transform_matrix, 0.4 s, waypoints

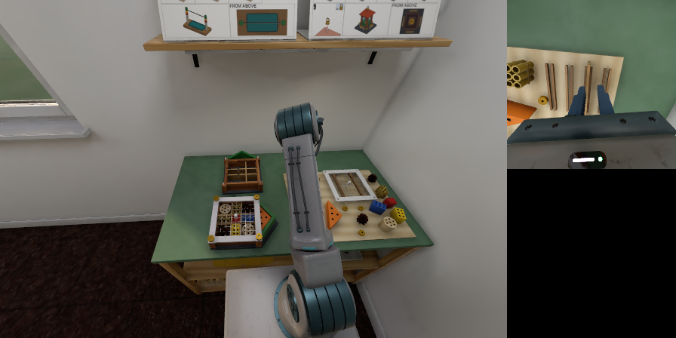R 616 -132 105, 1 1 -100, 99 16 1, 20. Base. Camera 4 144 772, 69 -5 -72, -7 -100 0
matrix: -0.160 0.987 0.007 0.616 0.987 0.160 0.009 -0.132 0.008 0.008 -1.000 0.105; gripper: 0.020
base: 0.000 0.000 0.000

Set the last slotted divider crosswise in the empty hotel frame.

matrix: 0.017 1.000 0.007 0.606 1.000 -0.017 0.001 -0.178 0.001 0.007 -1.000 0.085
